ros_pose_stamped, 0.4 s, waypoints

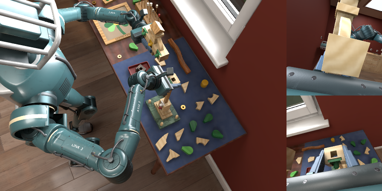R 557 -65 362, 75 25 -61, 31 -95 -1, 45. L 498 87 379, 31 -93 19, -95 -31 0, 31. Base. Camera 317 -513 1284, 10 39 -91, 99 -14 5
right_pose: {position: {x: 0.5565, y: -0.0652, z: 0.3623}, orientation: {x: -0.887, y: -0.140, z: -0.435, w: 0.073}}
right_gripper: {position: 0.0453}
left_pose: {position: {x: 0.4982, y: 0.0870, z: 0.3786}, orientation: {x: 0.516, y: -0.374, z: 0.625, w: 0.451}}
left_gripper: {position: 0.0312}
base: {forward: 0.0000, left: 0.0000, turn_left: 0.000}

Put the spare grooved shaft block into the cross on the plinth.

right_pose: {position: {x: 0.5550, y: -0.0657, z: 0.3510}, orientation: {x: -0.886, y: -0.140, z: -0.435, w: 0.073}}
right_gripper: {position: 0.0352}
left_pose: {position: {x: 0.4980, y: 0.0868, z: 0.3791}, orientation: {x: 0.516, y: -0.374, z: 0.625, w: 0.452}}
left_gripper: {position: 0.0223}
base: {forward: 0.0000, left: -0.0001, turn_left: 0.000}
